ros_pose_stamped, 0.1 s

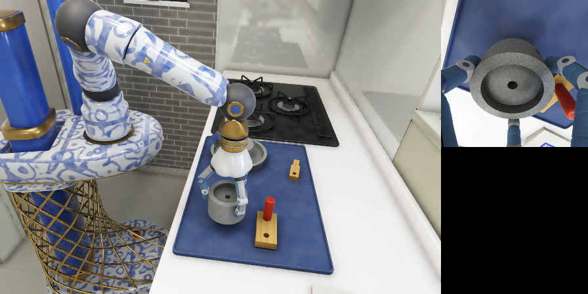R 390 -370 935, 0 -1 -100, 96 -27 0, 86, tips 0 -54 147, 43 24 147, -44 24 147. Base. Camera 259 -889 1429, 16 82 -55, 99 -16 5
pose: {position: {x: 0.3899, y: -0.3701, z: 0.9354}, orientation: {x: 0.798, y: 0.603, z: -0.002, w: 0.003}}
gripper: {position: 0.0861}
thumb: {thumb_x: 0.0000, thumb_y: -0.0539, thumb_z: 0.1468}
index: {index_x: 0.0432, index_y: 0.0236, index_z: 0.1465}
middle: {middle_x: -0.0440, middle_y: 0.0241, middle_z: 0.1465}
base: {forward: 0.0000, left: 0.0000, turn_left: 0.000}

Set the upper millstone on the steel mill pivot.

pose: {position: {x: 0.4015, y: -0.3346, z: 0.9567}, orientation: {x: 0.855, y: 0.519, z: -0.002, w: 0.002}}
gripper: {position: 0.0713}
thumb: {thumb_x: 0.0000, thumb_y: -0.0310, thumb_z: 0.1439}
index: {index_x: 0.0100, index_y: 0.0059, index_z: 0.1364}
middle: {middle_x: -0.0104, middle_y: 0.0062, middle_z: 0.1365}
base: {forward: 0.0000, left: -0.0001, turn_left: 0.000}
